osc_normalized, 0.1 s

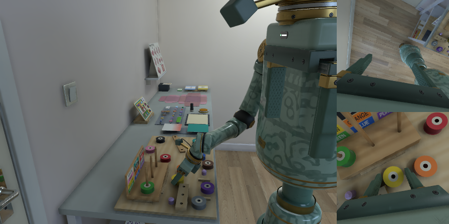R 429 -134 35, 49 -22 -85, -39 -92 1, 63. L 292 449 500, 0 0 -100, 0 -100 0, 110. Base. Camera 441 725 611, 2 -95 -31, -100 -1 -3

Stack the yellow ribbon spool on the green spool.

[0.001, 0.002, -0.007, 0.000, 0.000, 0.000, -0.15, 0.000, 0.000, 0.000, 0.000, 0.000, 0.000, -1.00, 0.000, 0.000, 0.000]
